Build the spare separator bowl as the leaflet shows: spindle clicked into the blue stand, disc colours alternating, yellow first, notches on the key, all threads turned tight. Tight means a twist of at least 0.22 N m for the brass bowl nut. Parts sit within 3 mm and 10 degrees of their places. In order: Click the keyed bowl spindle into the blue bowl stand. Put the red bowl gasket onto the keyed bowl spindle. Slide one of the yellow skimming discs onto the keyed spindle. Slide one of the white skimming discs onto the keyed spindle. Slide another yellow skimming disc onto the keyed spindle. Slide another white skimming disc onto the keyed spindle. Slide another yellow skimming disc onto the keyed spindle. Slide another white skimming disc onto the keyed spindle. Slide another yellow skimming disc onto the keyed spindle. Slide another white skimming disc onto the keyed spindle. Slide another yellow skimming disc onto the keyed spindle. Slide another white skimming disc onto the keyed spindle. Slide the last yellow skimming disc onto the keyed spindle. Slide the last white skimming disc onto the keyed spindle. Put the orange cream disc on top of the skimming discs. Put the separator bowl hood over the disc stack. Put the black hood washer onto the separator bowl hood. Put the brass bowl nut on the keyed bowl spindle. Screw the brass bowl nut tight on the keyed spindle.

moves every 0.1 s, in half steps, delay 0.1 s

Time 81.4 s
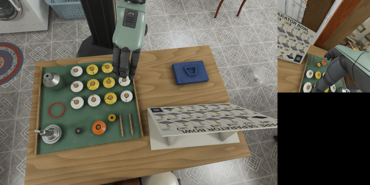C569 R501605321500600500478500402115t519487648i527625649m505626650r484626645e464601406

hold
B503500504
B509500513
B518500526
R503502496 B526501539
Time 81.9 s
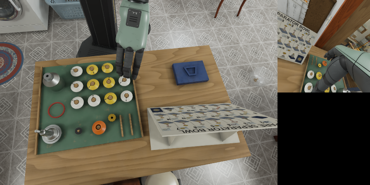C569 R504604321500600500480500402115t519487648i527625649m505626650r484626645e465601405

B533501549
B538502554
B540502558
R502500502 B540502558
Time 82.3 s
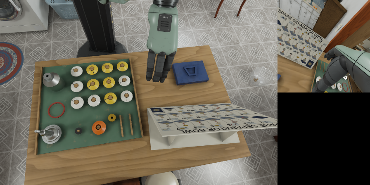C569 R526605319500600500496500400115t519487648i527625649m505626650r484626645e473601398

B537502553
B533502547
B527501538
R498498502 B519501526
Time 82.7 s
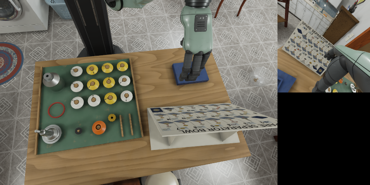C569 R549605321500600500511500401115t519487648i527625649m505626650r484626645e485601391

B509500514
R496496501
hold
R498498502
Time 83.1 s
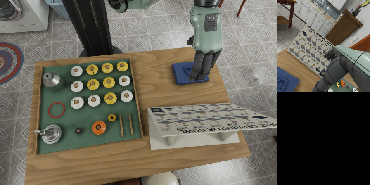C569 R553605322500600500515500401115t519487648i527625649m505626650r484626645e488601388

hold
hold
hold
hold
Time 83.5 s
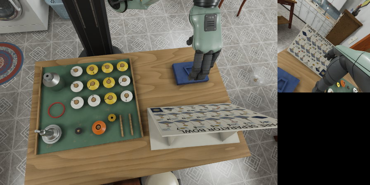C569 R553605322500600500515500401115t519487648i527625649m505626650r484626645e488601388

hold
hold
Ri501500500m501500500r500488501
Ri502500500m502500500r500451492
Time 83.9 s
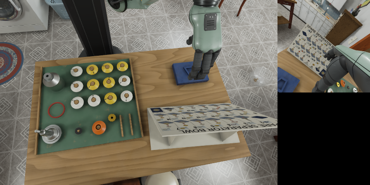C569 R553605322500600500515500401115t519487648i527625649m505626650r484626645e488601388

Ri503500500m502500500r501430465
Rm502500500r503439438
Rr502471444
hold
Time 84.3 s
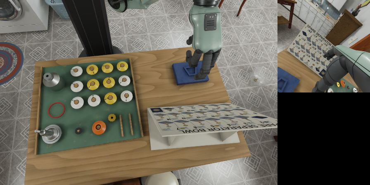C569 R553605322500600500515500401115t519487647i530625649m508626650r485550598e488601388

hold
R494500497i500499500
R472504483500498500500t500504501i500494501m500496500r500500499
R447510467500494500500t500507501i500491501m500493500
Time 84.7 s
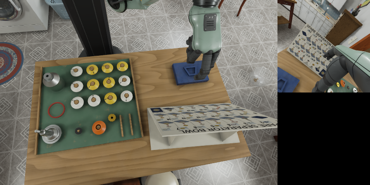C569 R552605322500600500515500401115t519487647i530624649m508626650r487548580e488601388

R424514453500492500500t500510501i500489500m500490500
R412516445500492500500t500510500i500489500m500489500
R406516442500492500500t500510500i500490500m500489500
R406516442500490500500t500511500i501490500m500489500
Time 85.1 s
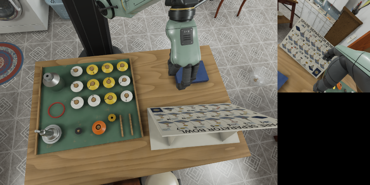C569 R535608311500600500521500402094t520499649i530610650m508614650r487548580e478606384

R406516442500490500500t500511500i500489500m500489500
R406516444500492500500t500511500i500489500m500489500
R406516442500492500500t500511500i500489500m500489500
R406518442500492500500t500510500i500489500m500489500
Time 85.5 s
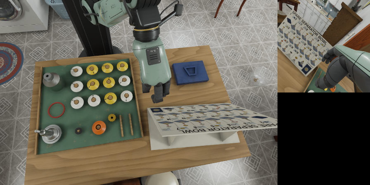C569 R515612299500600500528500404067t520512649i530597650m508600650r487548580e465610380

R406516442500490500500t500510500i500489500m500489500
R408516443500490500500t500509500i500495500m500490500
R406516442500492500500t500508500i500496500m500495500
R406516442500492500500t500503500m500497500
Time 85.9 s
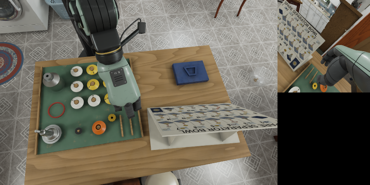C569 R496615288500600500535500406045t520523649i531586650m508588650r487548580e453612375

R406516442500492502500t500503500
R406516442498492502500t500503499i500497499m500496499r500500499
R408516443498492500500t500501500i501500500m500499500r500500501
R406516442498490500500t500501500i500501500r500500501
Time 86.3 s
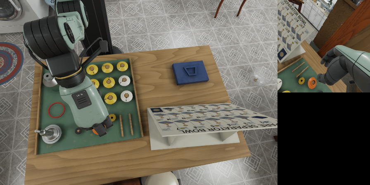C569 R475619275500600500541501409037t520527649i531584650m508584650r487548580e442610369

R406516444500490500500r500500501
R406516442500492500500
R408516443498492500500r500500499
R408516443498492500500
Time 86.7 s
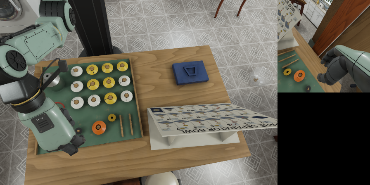C569 R452623261500600501548501412037t520528649i531584650m508584650r487548580e432606362

R406516442498492500500
R406514444498492500500
R410514445498492500500
R412514445498492502500
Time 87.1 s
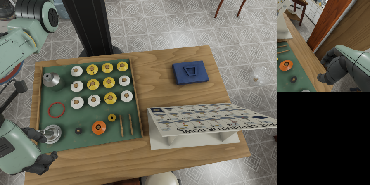C569 R431626249501600500554500416037t520528649i531584650m508584650r487548579e421598353

R421514451498492502500
R430512456498492500500
R441510462498494500500
R452506468498496502500
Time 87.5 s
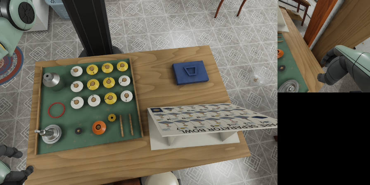C569 R414629238501600500559500419037t520528649i531584650m508584650r487548579e411584344

R467504478500498502500
hold
R498500498
hold
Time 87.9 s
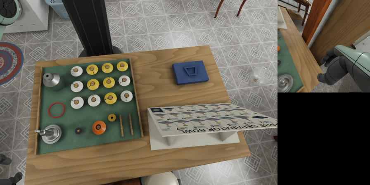C569 R408630235500600501560500420037t520528649i531584650m508584650r487548579e406574339

hold
hold
R505500521
R509502542
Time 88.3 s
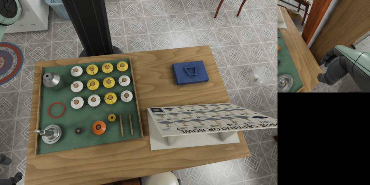C569 R408630235500600500560500420037t520528649i531584650m508584650r487548579e406574339

R513504557
R514502563
R515504569
R515504571
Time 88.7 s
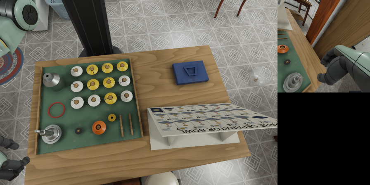C569 R411631246500600499560500420037t520528649i531584650m508584650r487548579e409590349

R515504573
R512502563
R510502548
R506502527
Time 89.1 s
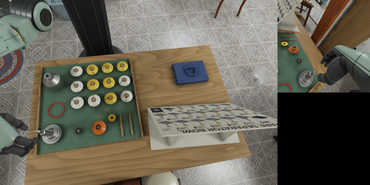C569 R414631262500600499560499420037t520528649i531584650m508584650r487548579e411603361

hold
R500500500
hold
hold
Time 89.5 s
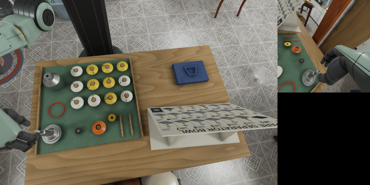C569 R415632264500600500560500420037t520528649i531584650m508584650r487548579e412605363

R500526502
R500556500
R500576500
R500580500
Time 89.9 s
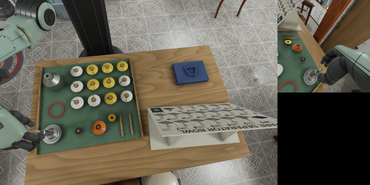C569 R415637264500600501560500420037t520528649i531584650m508584650r487548579e412606364

R500580502
R500574502
R500562502
R500544500
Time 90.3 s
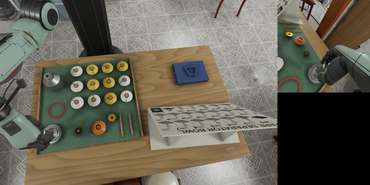C569 R415656264500600501560501420037t520528649i531584650m508584650r487548579e413609367

R500522500
hold
R500500500
hold
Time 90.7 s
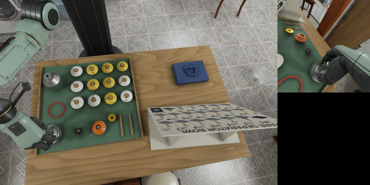C569 R415661264500600501560500420037t520528649i531584650m508584650r487548579e413610368

hold
Rt500502500i500498500m500498500
Rt500505500i500495500m500495500
R502498500t500508500i500492500m500492500
Rt500510500i500490500m500490500
Rt500511500i500489500m500489500
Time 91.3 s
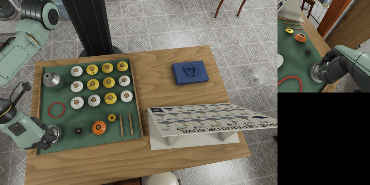C569 R415661264500600500560500420025t520534649i531578650m508578650r487548579e413610368

Rt500503499i500498499m500498499
Rt501509497i499498499m500498498r500500497
R500502498t501516494i499495497m500496496r500500496
R500500498t501517494m500494497
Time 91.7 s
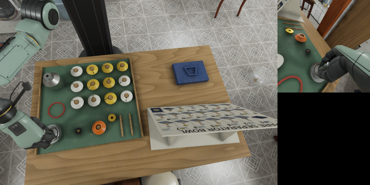C569 R415661264500600500560500420015t520539648i530573649m508573649r487548578e413610368

Rt501517494i499491497m500492497r500500497
Rt501516495r500500497
Rr500500497
Rr500501497
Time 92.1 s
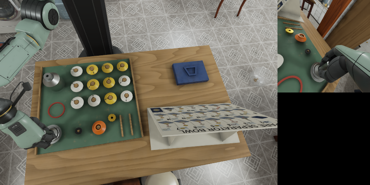C569 R415661264500600500560500420013t520540648i531572649m508572648r487548574e413610368

Rr500501497
R500494498
R500488498r500501497
R500466500
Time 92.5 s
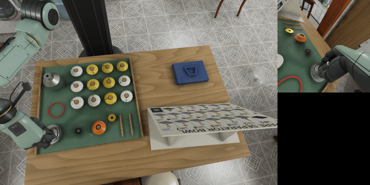C569 R415661264500600500560500420013t520540648i531572649m508572649r487549570e413610368

R502442502
R507430505t501517495m499492497r500502498
R517438509
R536460518500504500500
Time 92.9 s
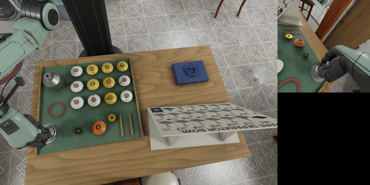C569 R416649265500600500560500420012t520541648i531572649m508572649r487551568e413609368

R556482527502506500500
R577494539502508500500
R590494545502510502500
R597496550502512502500
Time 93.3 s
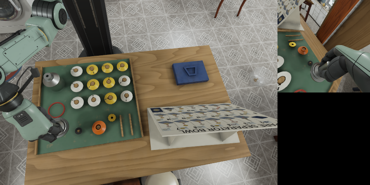C569 R429646271499600501556501417012t520541648i531572649m508572649r487552567e419614373

R597496550502512500500
R597498550502510500500
R598496548502510500500
R598496548502512500500
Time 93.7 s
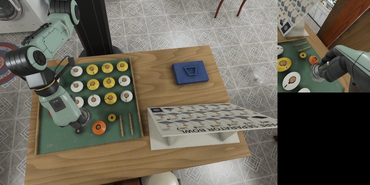C569 R451646282498600502548502413012t520541648i531572649m508572649r487552567e429620383

R598496548502512500500
R597498550502510500500
R597496550502510500500
R597496550504510501500
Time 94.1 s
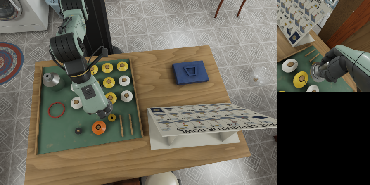C569 R473646292498600503540504409012t520541648i531572649m508572649r487552567e437623391

R598496548502510500500
R598496548502510500500
R598496548502512500500
R598496548502512500500
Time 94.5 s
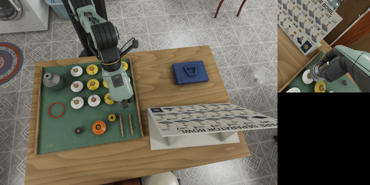C569 R494646303497600505532506406012t520541648i531572649m508572649r487552567e444623396

R595496550502510500500
R597494550502510498500
R598496548502510498500
R596496548502510500500
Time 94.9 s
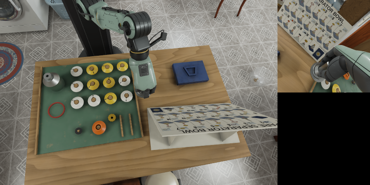C569 R516647314497600507524507403012t520541648i531572649m508572649r487552567e453622397

R596496548504512501500
R598494548504512501500
R597494550502510500500
R595496550502510500500
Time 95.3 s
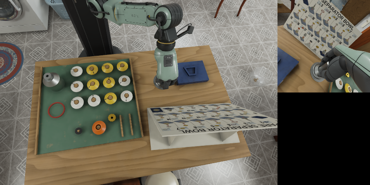C569 R538647324497600509515510402012t520541648i531573649m508572649r487552567e465618397

R595496550502510500500
R598494548502510498500
R596494548502512498500
R590494547502512500500
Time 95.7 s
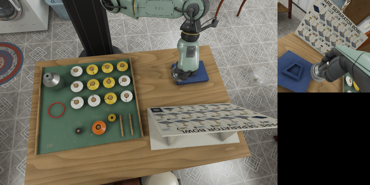C569 R557647334497599511508511401012t520541648i531573649m508572649r487552567e480611398

R582494542500510500500
R566494533500506498500
R545498523500504498500
R524510514
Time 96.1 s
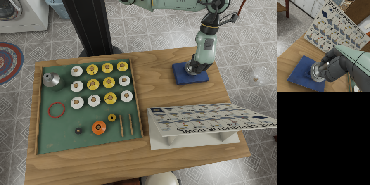C569 R576647343498599512500512401012t520541648i531573649m508572649r487552567e494601399

R509518506500502498500
R500512500
hold
R498496500
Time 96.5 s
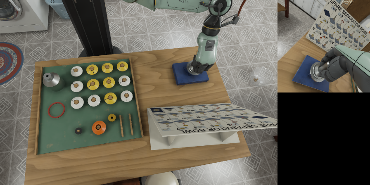C569 R579651344498599512499512401012t520541648i531573649m508572649r487552567e496599400

hold
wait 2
Rt500516495i498491497m500491496
hold
R498492502
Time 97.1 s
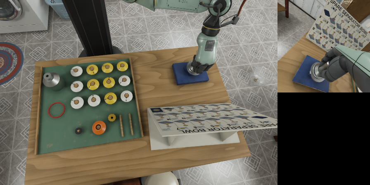C569 R579651344499599512499512401012t520541648i531573649m508572649r487552567e496599400

hold
R498494500
hold
hold
R495500505498500502500
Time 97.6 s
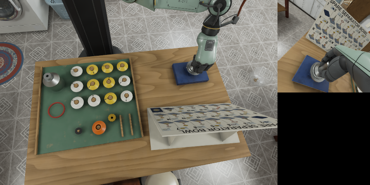C569 R579650344499599512499512401012t520541648i530572649m508572649r487552567e496599400

R490506511
R492508509498500502500
R498506502
R500504498
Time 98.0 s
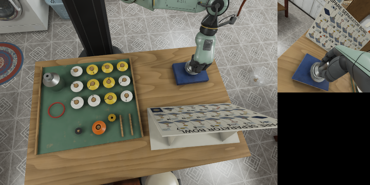C569 R577652346497599511499511401012t520541648i530572649m508572649r487552567e495600401

R498504498
R499502496
R499498494
R499496492
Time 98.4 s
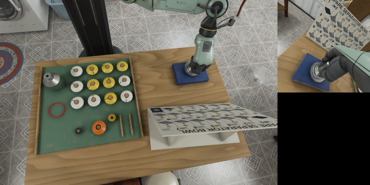C569 R577654345497599511499510401012t520541648i530572649m508572649r487552567e495600401

R501496492
R501496492
R501496494498500500500
R498496502492500499500
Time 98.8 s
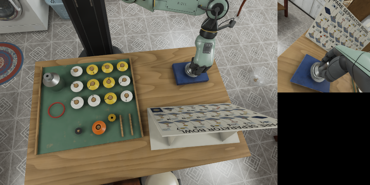C569 R578654343497599511498511401012t520541648i530572649m508572649r487552567e496599400

R497496508486500498500
R498500510484500497500
R498500510484500497500
R497500508
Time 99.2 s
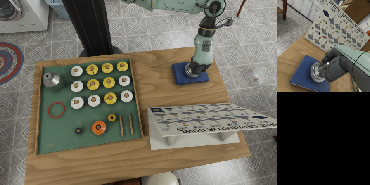C569 R578655344498600503499502400012t520541648i530572649m508572649r487552567e494602403

R497500504
hold
hold
R498506502
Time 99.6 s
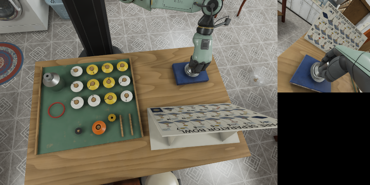C569 R578655345499600499498498400012t520541648i530572649m508572649r487552567e493603405

R498514502
R498520502
R498528500500498500500
R498532502
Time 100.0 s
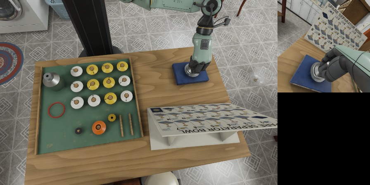C569 R578656345500600498498498400012t519541648i530572649m508571649r487552567e493603405

R498536502502500502500t502518494i499492498m500493497
hold
R498532502
R498522502
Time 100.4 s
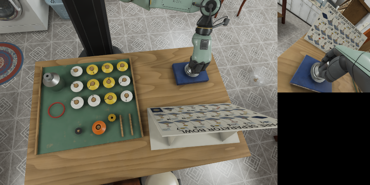C569 R578656345501600497499497400012t519540648i530571649m508571648r487552567e493603405

R498510502
R498502500
R498494500
R498490502
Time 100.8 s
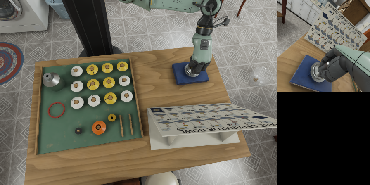C569 R578656345500600498499498400012t520540648i531572649m508571649r487552567e493604405

R498490500
R498490500
hold
hold
R498502500
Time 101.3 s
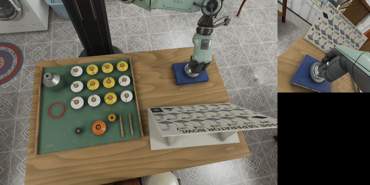C569 R578655345499600498499498400012t520540648i531572650m508572649r487552567e493604405

R498512502
R498518502
R500526500
R498534500
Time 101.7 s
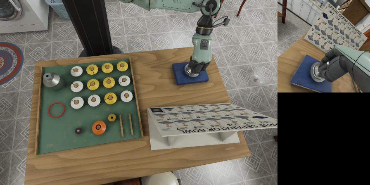C569 R578656345500600497499497400012t520540648i531571649m508571649r487552567e493604405

R498542502
R498544502
R498540502
R498526502
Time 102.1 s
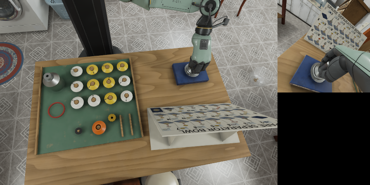C569 R578656345501600496499496400012t519540648i530571649m508571648r487552567e493603405

R498512502
R498502502
R498494502
R498490502
